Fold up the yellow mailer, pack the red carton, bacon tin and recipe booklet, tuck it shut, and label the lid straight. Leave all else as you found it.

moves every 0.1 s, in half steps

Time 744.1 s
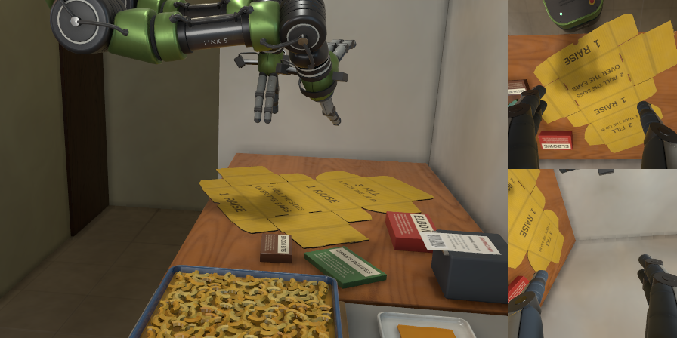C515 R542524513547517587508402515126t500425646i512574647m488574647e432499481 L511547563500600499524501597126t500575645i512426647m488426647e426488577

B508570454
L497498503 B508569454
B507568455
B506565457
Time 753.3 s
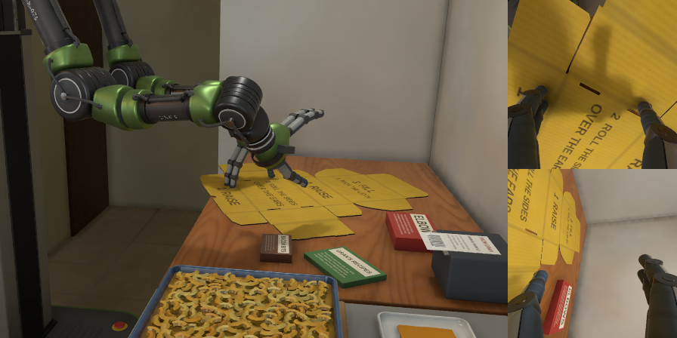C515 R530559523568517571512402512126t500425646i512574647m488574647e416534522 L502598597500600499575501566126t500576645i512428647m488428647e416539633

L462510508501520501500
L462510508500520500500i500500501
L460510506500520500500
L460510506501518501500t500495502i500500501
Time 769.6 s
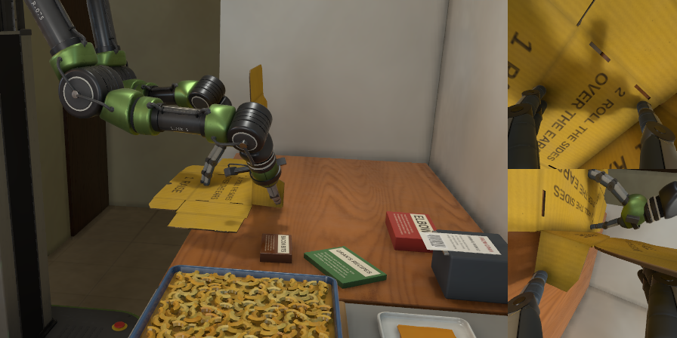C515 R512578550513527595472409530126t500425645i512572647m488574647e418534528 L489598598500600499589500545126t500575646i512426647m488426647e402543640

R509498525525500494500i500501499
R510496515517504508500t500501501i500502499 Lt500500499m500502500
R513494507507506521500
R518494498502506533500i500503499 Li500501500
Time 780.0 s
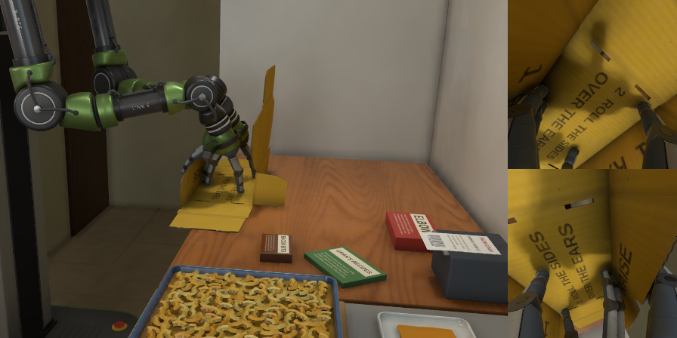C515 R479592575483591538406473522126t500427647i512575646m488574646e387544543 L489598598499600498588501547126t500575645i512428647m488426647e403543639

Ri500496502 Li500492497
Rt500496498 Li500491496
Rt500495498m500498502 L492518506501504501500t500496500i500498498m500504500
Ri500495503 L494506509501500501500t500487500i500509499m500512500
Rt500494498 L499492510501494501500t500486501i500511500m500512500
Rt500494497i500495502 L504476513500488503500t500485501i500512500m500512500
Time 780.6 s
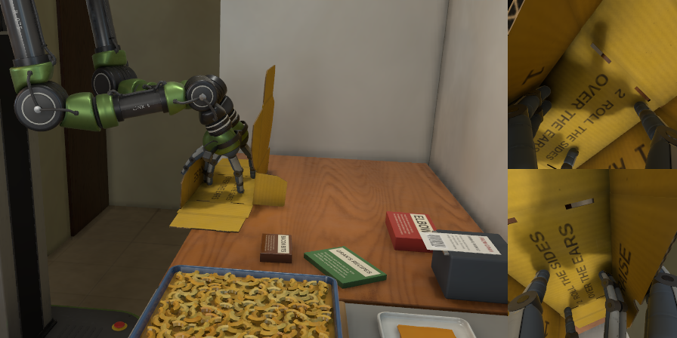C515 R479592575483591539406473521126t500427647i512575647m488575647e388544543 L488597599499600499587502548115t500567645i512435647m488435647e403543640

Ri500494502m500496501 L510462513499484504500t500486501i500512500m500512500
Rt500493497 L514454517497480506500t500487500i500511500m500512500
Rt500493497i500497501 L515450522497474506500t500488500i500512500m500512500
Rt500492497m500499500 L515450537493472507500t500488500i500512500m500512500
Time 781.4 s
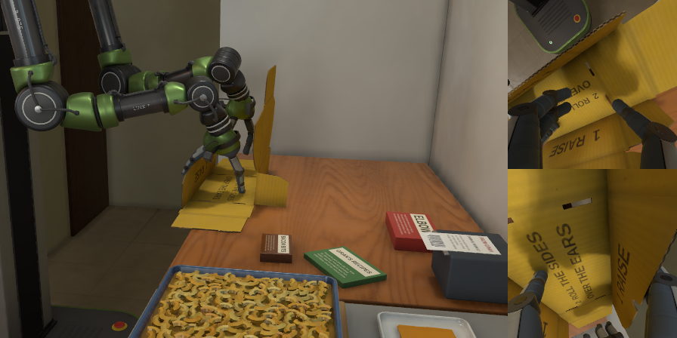C515 R479592575482591539406473521126t500425645i512574647m488573647e388544543 L492582610493599491570511570058t500538645i512462647m488462647e408542641

L517466580485466510500t500488500i500512500m500512500
L518474576485466510500t500488500i500512500m500512500
Ri500497500m500500499 L525480575485468510500t500496499i500503499m500503499
L535486576482468510500t500485495i500512497m500512497
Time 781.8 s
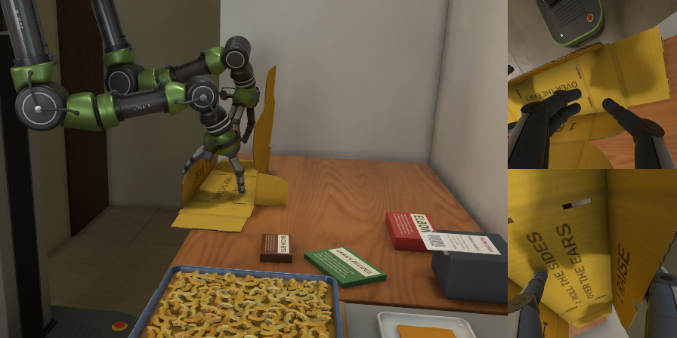C515 R479592575482591539406473521126t500425645i512574647m488574647e388544543 L495575625490597478552524582029t500523645i512476647m488477647e412542644

L546488576479466510500t500497500i500505500m500505500
Rt500497499i500498501 L553490571478466509500t500492498i500507499m500507499
L559490563478468509500t500504502i500499501m500499501
Rt500501501m500499501 L557494550476470507500t500497499i500503499m500503499
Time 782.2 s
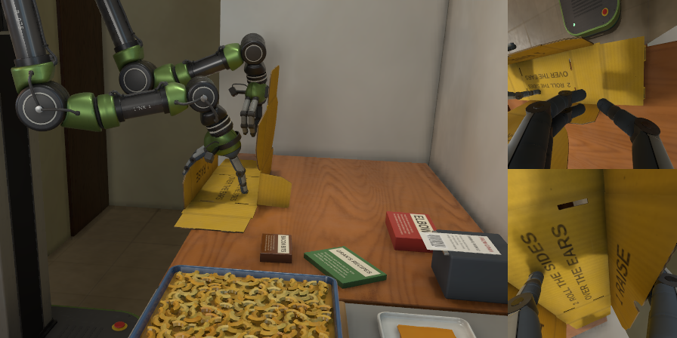C515 R479593576483591539406473521126t500420643i512574646m488574646e388544543 L503573638490593464533538586016t500516644i512483646m488483646e420539648

Rt500502501 L557498536476474507500t500504502i500499501m500498501
Rt500503502 L555506520475478509500m500499501
Rt500504502 L557516510473482508500
Rt500505502i500497502 L557530505472486509500
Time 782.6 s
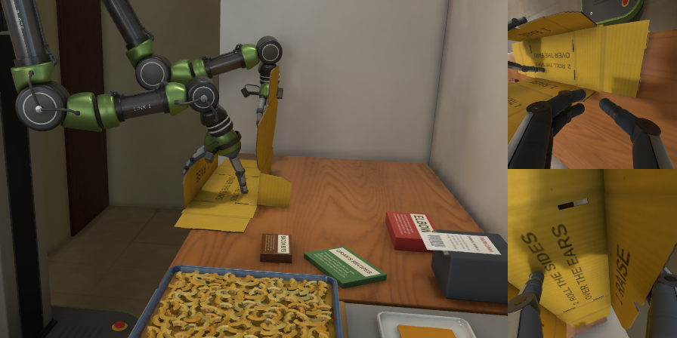C515 R479593575483591539406473521126t500421644i512574646m488575646e388544543 L513574642491585448519552583020t500519645i512482646m488482646e430534653

Rt500505502 L557542499472488509500
Rt500506502 L549548492476492507500
Rt500506503i500495502 L542548482482494505500
Rt500507503 L528546468490496502500
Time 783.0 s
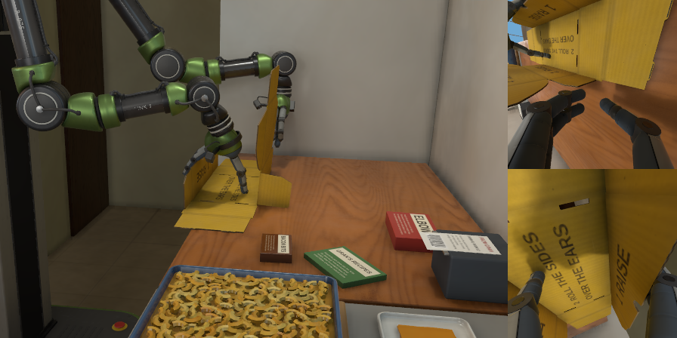C515 R480593575483591539406473521126t500422644i512575646m488574646e388544543 L522581641491576435511565575021t500519645i512482646m488482647e440529656

Rm500498501 L519544457
Rt500508503 L508542452
Ri500496502 L501538456
Rt500509504 L489530462500500500500
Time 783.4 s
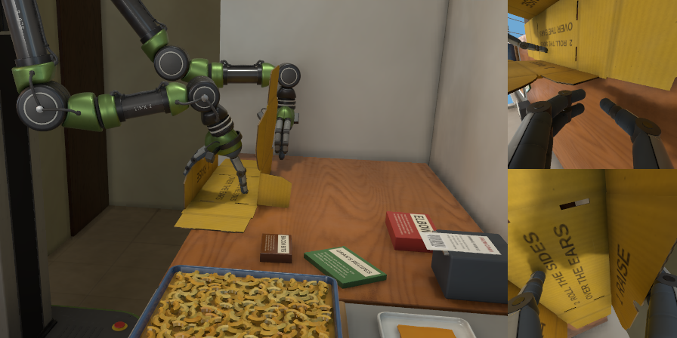C515 R480593575483591539406473521126t500422644i512574646m488574647e388544543 L524589634491575434510567574021t500519645i512482646m488482647e442527653

L480522472
Rt500509504 L466512486499496496500
Rt500510504m500499500 L452504501498494493500
L435498504500492492500
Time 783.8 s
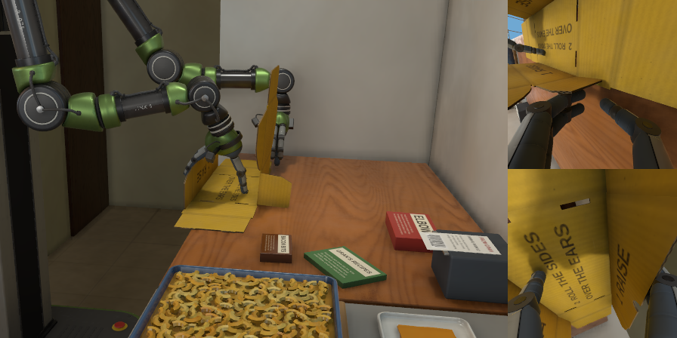C515 R480593575483591539406473521126t500423645i512574647m488573647e388544543 L520592631494574433510567574021t500519645i512482646m488482647e435532652

Rt500510504 L422496500498494493500
Rt500511504 L419496483500496494500
Rm500501500 L422494466499496496500
L433494449499496496500i500499500
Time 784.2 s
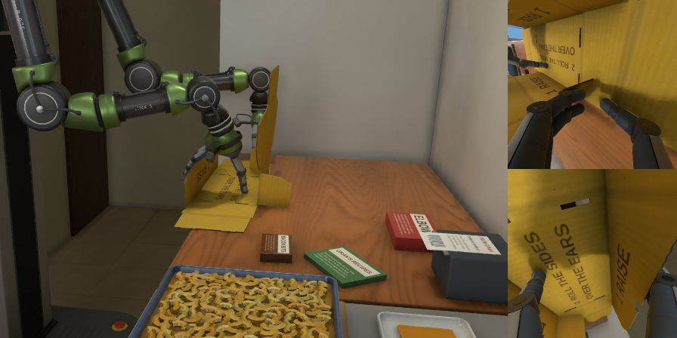C515 R480593575483591539406473521126t500423645i512574647m488573647e388544543 L507591629499575433511566574020t500519645i512482646m488482647e419539651

Rt500512505 L444494434499496496500
L461496431501494493500
Rt500513505 L475496434507492490500
L491498438511490486500
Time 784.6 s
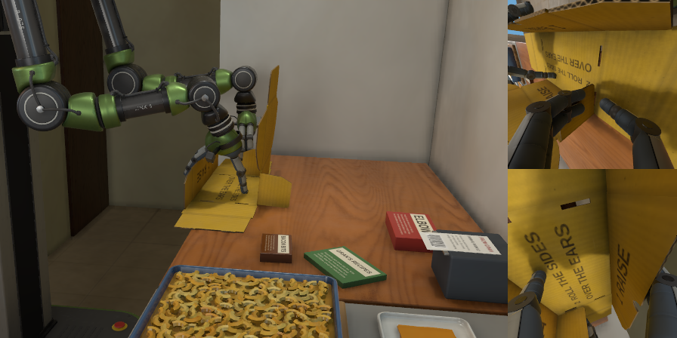C515 R480593575483591539406473521126t500423645i512574647m488574647e388544543 L499590618504575434510565575021t500519645i512481646m488482647e409542649

L500496439512490484500m500499500
Rt500513505 L510498443511490483500
Rt500513505 L518496450510490484500
Rt500514505 L521498461507492487500
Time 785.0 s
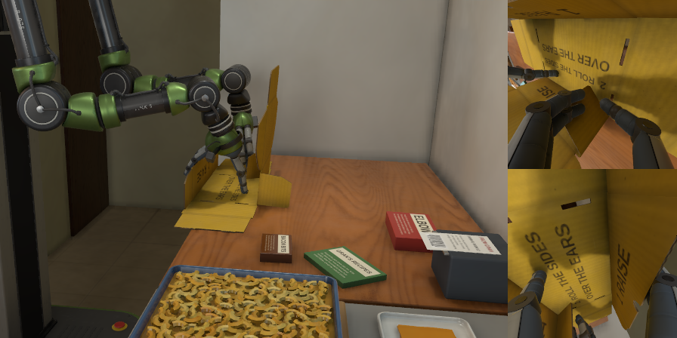C515 R480593575483591539406473521126t500424645i512574647m488574647e388544543 L500590608516579440511558580020t500519645i512481646m488483646e406543646

Rm500499501 L521498473506494491500m500498501
L514498483m500497501
Rt500514505
Rt500514505 L501500499
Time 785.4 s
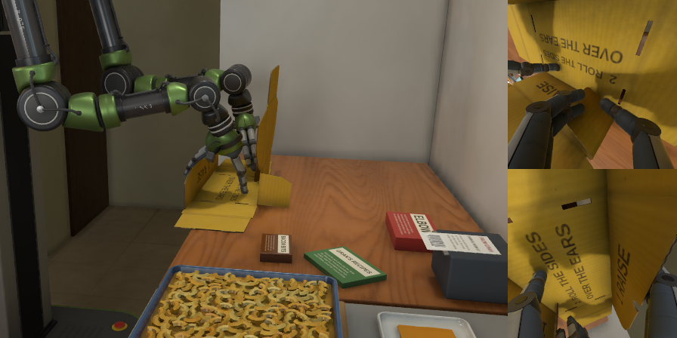C515 R480593575483591539406474521126t500424645i512574647m488575647e388544543 L503589604520580443511556582021t500519645i512481646m488482647e408543645

hold
Rm500498500
Rt500515504m500497500
Rt500515505
hold
Rm500501500 L501500499
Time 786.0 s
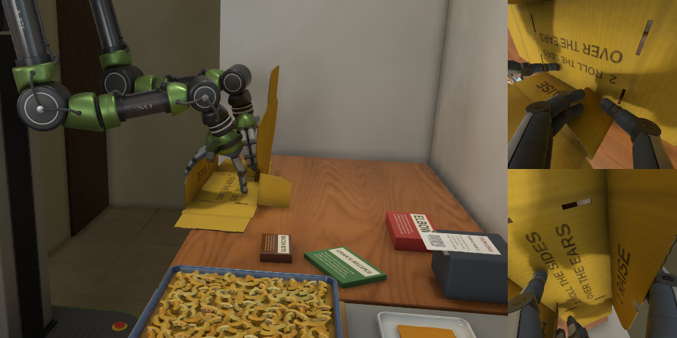C515 R480593575483591539406474521126t500425645i512574647m488572647e388544543 L503589604520580443511556582021t500519645i512481646m488481647e407543645

hold
Rm500501500
Rm500501500
hold
Ri500497501
Rt500515505 L489500506500502503500
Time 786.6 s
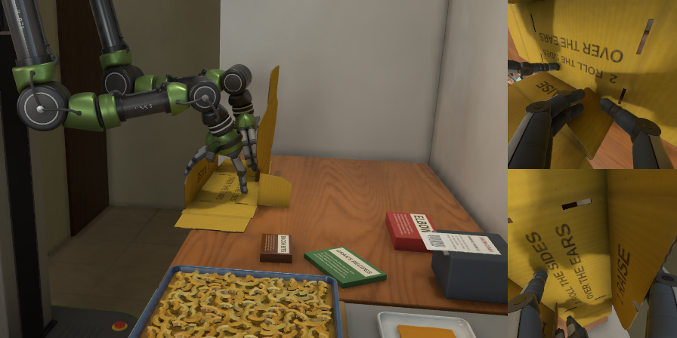C515 R480593575483591539406474521126t500425645i512574647m488575646e388544543 L504589604520580443511556582021t500519645i512481646m488481647e408543645

L466502518497506509500
Rm500499500 L444502541493510516500
L432504570492512520500
L432504596493512518500
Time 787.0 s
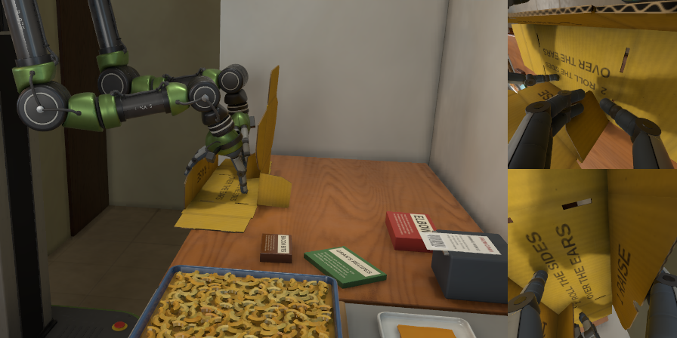C515 R480593575483591539406474521126t500425645i512573647m488574646e388544543 L497590608513579440511559580021t500519645i512481646m488481647e403544647

L440508614496512516500m500501500
Ri500498501 L450510624503506508500
L462512628511500497500
L461514621520494488500
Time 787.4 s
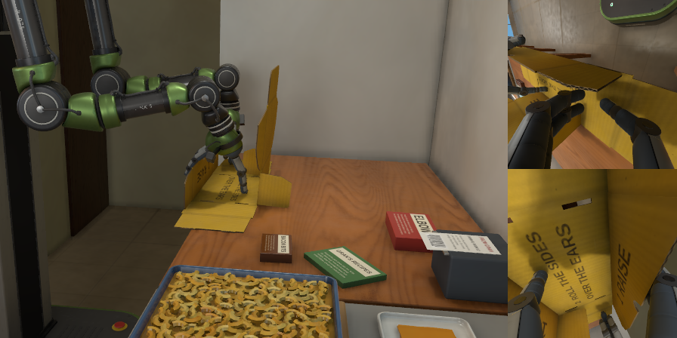C515 R480593575483591539406474521126t500425645i512574647m488574646e388544543 L486591631504580440511560579021t500519645i512481646m488481647e396545651

L451514605521494487500
L433510580520494488500
L417506551515496490500
L413502521513496493500
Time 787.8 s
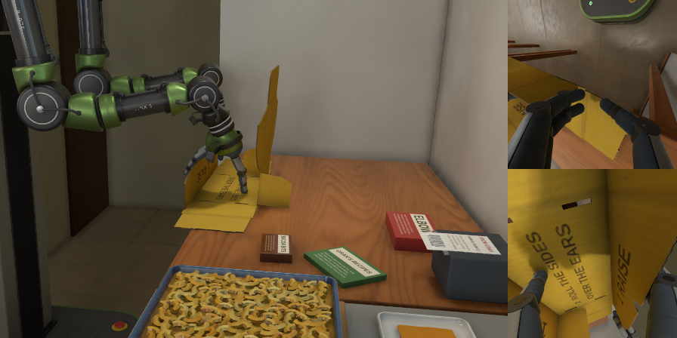C515 R480593575483591539406474521126t500425645i512574647m488574646e388544543 L476593646512585449512550586021t500519645i512481646m488482647e382545650

L419502497510498496500
Ri500498501 L436504477
L457504461504500499500
Rt500515506 L478504454
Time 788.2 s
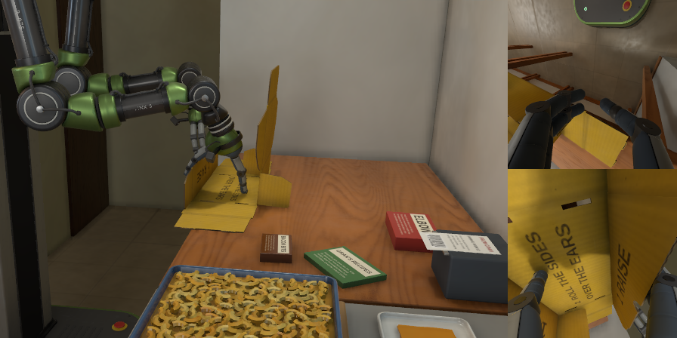C515 R480593575483591539406474521126t500425645i512574646m488574646e388544543 L464594644515587453512546588021t500519645i512481646m488482647e368543650

L495502456503500500500
L511502466503500500500
L529500478
Rt500514505 L542500488
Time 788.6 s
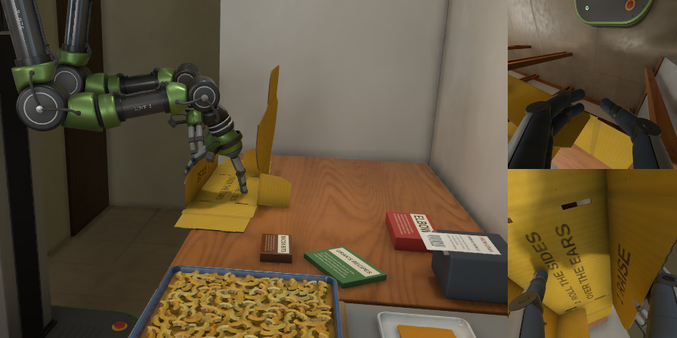C515 R480593575483591538406474521126t500425646i512574646m488574646e388544543 L465594638515588455512544589021t500519645i512481646m488482647e369543652

L548500491
L552502489
Rt500514504 L561500483497502503500
L567498473494504506500
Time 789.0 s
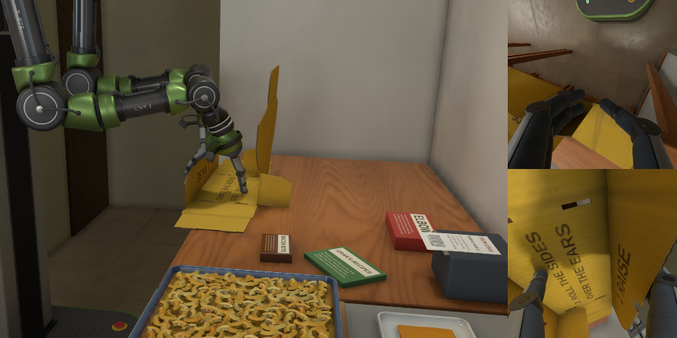C515 R480593575483591538406474521126t500425646i512574646m488574646e388544543 L474595636515588454512544589021t500519645i512481646m488482647e378545651

L567496459489506511500
L558492442483508517500m500499500
L544486429478510523500
L528482425476512524500
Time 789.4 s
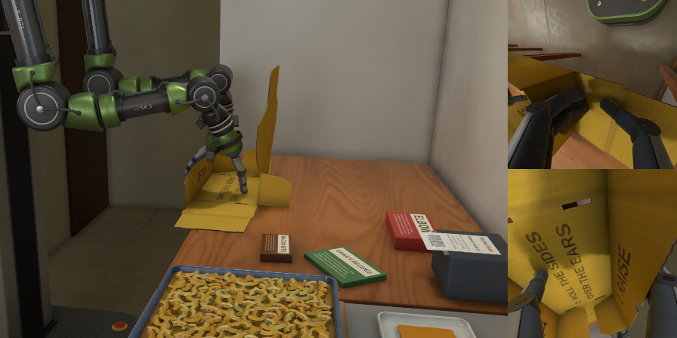C515 R480593575483591538406474521126t500425646i512574646m488574646e388544543 L484594627504584446512553584020t500519645i512481646m488483646e394545650

L512478431479512522500m500498500
L499480438486512517500
L486486442497510514500
Rt500513504i500497502 L477492447506508511500
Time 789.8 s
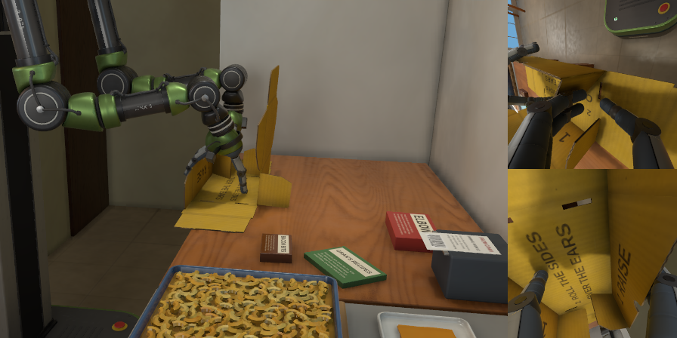C515 R480593575483591538406474521126t500425646i512574646m488574646e388544543 L485590616491579439511562578020t500519645i512483646m488481647e403544648

L468496452510506507500i500497501
Ri500496502 L467496462511504503500
L468498472510504501500i500497501
Rt500513505i500494503 L480496483
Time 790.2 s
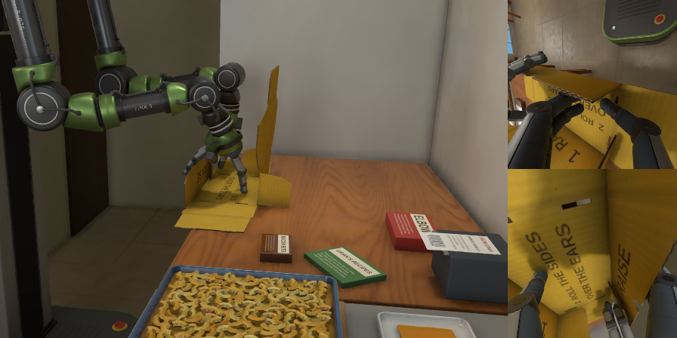C515 R480593575483591539406474521126t500425645i512576646m488574646e388544543 L480590609487582444511557581021t500519645i512482646m488481647e403544647

Ri500493503 L494494492499498499500
L508488497493496496500i500496501
Ri500491503 L518482501489494492500i500495501
Rt500511504 L523470505484494493500i500496501
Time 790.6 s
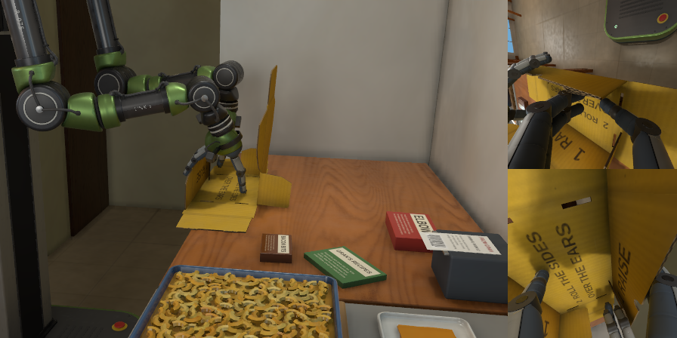C515 R480592575483591539406474520126t500427646i512574647m488574646e388544543 L481588608489581442511559580021t500519645i512481647m488481647e402544647

L521454512482496496500m500501500
Rt500510504 L519444521479498499500
Rt500509503 L513444532476496499500
Ri500498501 L508456547476488493500i500501500
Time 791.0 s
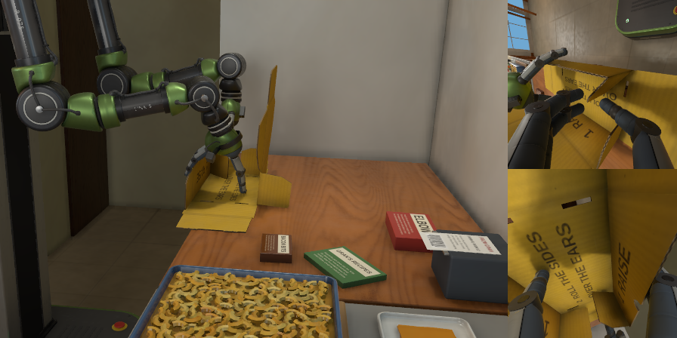C515 R480592575483591539406474520126t500427647i512571647m488574646e388544543 L484580610492575434511566574022t500519645i512479647m488482646e403544648

Rt500508503 L501468565473476482500i500502499
L495480565477472478500
Ri500498501 L495490545484480482500
Rt500507502i500499501 Li500501500
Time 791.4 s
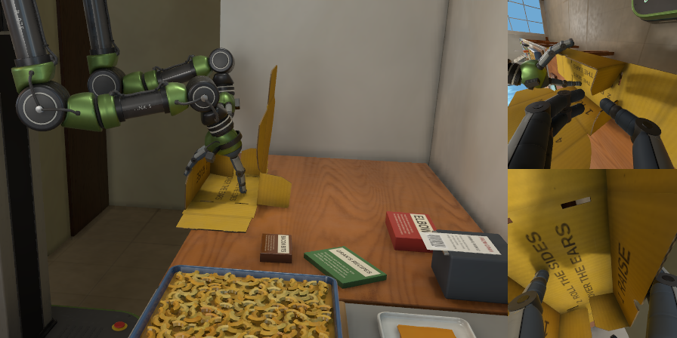C515 R480592575483591539406474520126t500426646i512572647m488574646e388544543 L484575620509564423509576564021t500519645i512481647m488482646e394545651

hold
hold
hold
Rt500507502
Rt500506502 L500500500499498499500t500503500i500497500m500496500
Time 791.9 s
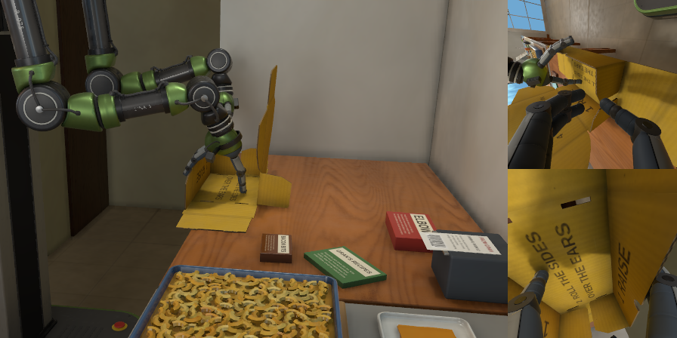C515 R480593575483591539406474520126t500426646i512575646m488574646e388544543 L484574621510563423509577564021t500519645i512481647m488482646e393545651

L497508500483484492500t500512500i500488500m500488500
Rt500506503 L496520501466466484500t500517500i500484500m500483500
L493526504452452481500t500513500i500487500
Ri500496502 L493524510445448480500
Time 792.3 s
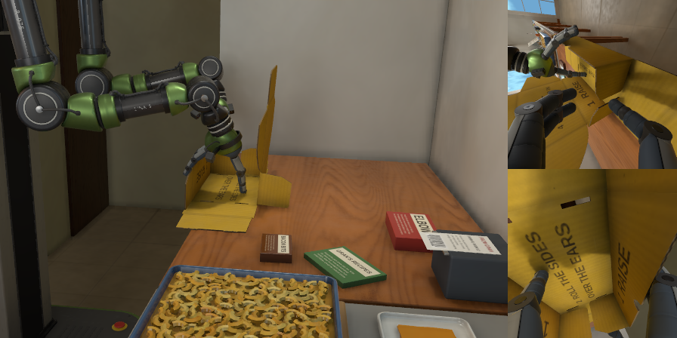C515 R480593575483591539406474520126t500426646i512574647m488574646e388544543 L484577621527549417506585552050t500534646i512468647m488467647e383545650

Rt500505502 L495524514442450485500
L495526517440456492500
Ri500496501 L486528517441464498500
L476528516441472501500
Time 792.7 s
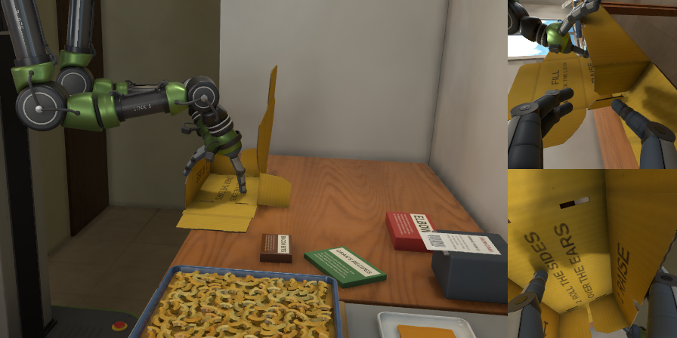C515 R480593575483591539406474520126t500425646i512574647m488574646e388544543 L484580623550520416502597525054t500536646i512465647m488464647e371544647

L458528515439478505500
L444528512439484508500
L435528512435486510500
L438532512434486511500
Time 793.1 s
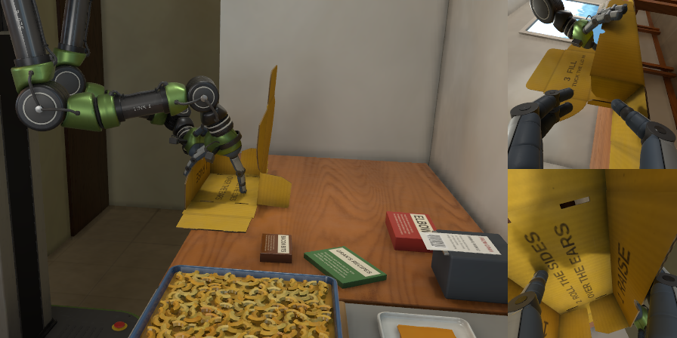C515 R480593575483591539406474520126t500425646i512573647m488574646e388544543 L475584626561488422498599483054t500536646i512465647m488464647e367543643

Ri500499501 L449538518429484512500
L464546523428482517500
Rt500505502 L476552530428482520500
L484556534427482524500
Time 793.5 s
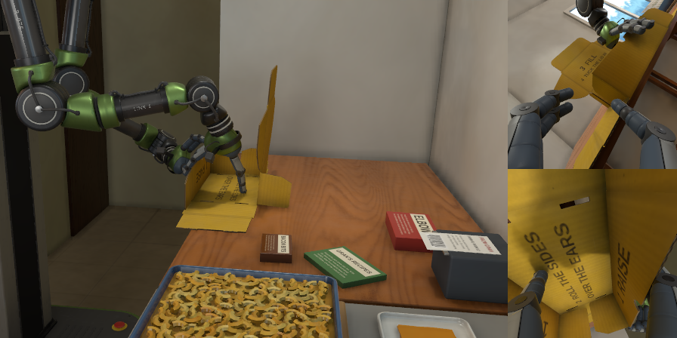C515 R480593575483591539406474520126t500425646i512575646m488574646e388544543 L468591630571464440494582443055t500536646i512465647m488464647e370543642

Ri500497501 L488560536427482527500
L489560537427484529500
L491558533430484532500
L495552528431486536500
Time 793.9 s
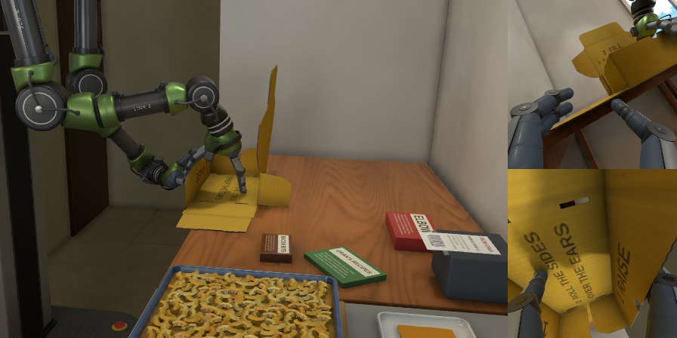C515 R480593575483591539406474520126t500425646i512574647m488574646e388544543 L466601637583455466490548413055t500536646i512465647m488464647e382545648

L516542518437488542500
L543530508444490546500
L564520498455492546500
L572512495467494543500
